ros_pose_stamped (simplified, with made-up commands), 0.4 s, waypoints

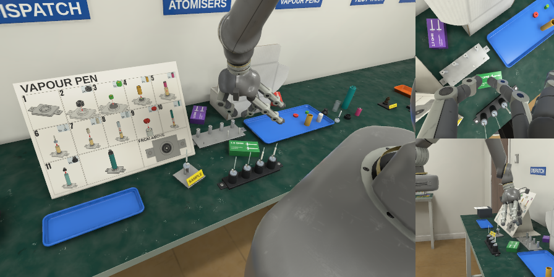R 517 -289 944, 12 -33 -94, -83 -56 9, 9, tips 0 -17 176, 30 125 156, 0 15 178, -30 125 157. Camera 111 259 1354, 55 -56 -61, -68 -73 6
pose: {position: {x: 0.5170, y: -0.2891, z: 0.9445}, orientation: {x: 0.872, y: -0.456, z: 0.130, w: 0.121}}
gripper: {position: 0.0094}
thumb: {thumb_x: 0.0000, thumb_y: -0.0175, thumb_z: 0.1758}
index: {index_x: 0.0303, index_y: 0.1252, index_z: 0.1565}
middle: {middle_x: 0.0000, middle_y: 0.0152, middle_z: 0.1782}
ring: {ring_x: -0.0303, ring_y: 0.1249, ring_z: 0.1568}

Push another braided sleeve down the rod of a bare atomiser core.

pose: {position: {x: 0.5629, y: -0.3031, z: 0.8870}, orientation: {x: 0.878, y: -0.472, z: 0.036, w: 0.074}}
gripper: {position: 0.0092}
thumb: {thumb_x: 0.0000, thumb_y: -0.0171, thumb_z: 0.1757}
index: {index_x: 0.0303, index_y: 0.1248, index_z: 0.1568}
middle: {middle_x: 0.0000, middle_y: 0.0147, middle_z: 0.1782}
ring: {ring_x: -0.0303, ring_y: 0.1249, ring_z: 0.1570}
